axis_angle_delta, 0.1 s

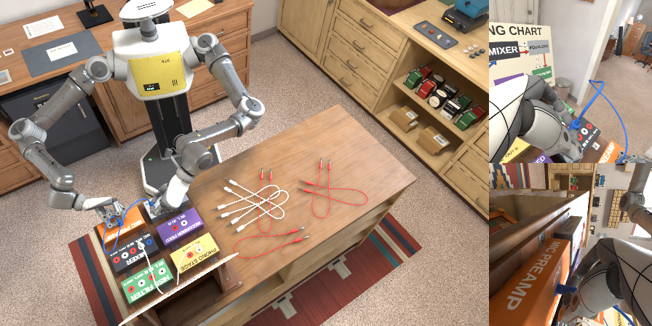R 679 -271 70, 75 36 -55, -40 91 6, 0, tips 18 40 121, 19 63 123, 7 49 68, -11 46 60. L 733 -119 244, -20 -69 -70, -96 28 0, 0, tips 18 -40 122, 19 -64 124, 7 -49 68, -11 -47 60. Base. Camera 1316 14 1288, -53 17 -83, 28 96 2

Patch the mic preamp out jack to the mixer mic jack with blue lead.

right position: 0.0 0.0 -1.0; rotation: -0.01 0.98 0.19 0.7; thumb: 0.0 0.2 -0.1; index: 0.0 -0.2 -0.1; middle: 0.0 0.0 0.0; ring: 0.0 0.0 0.0
left position: 0.1 -0.1 0.0; rotation: 0.67 0.74 -0.10 0.1; thumb: -0.2 -0.6 -0.3; index: 0.1 0.6 -0.2; middle: 0.0 0.0 0.0; ring: 0.0 0.0 0.0
base: 0.0 0.0 0.0
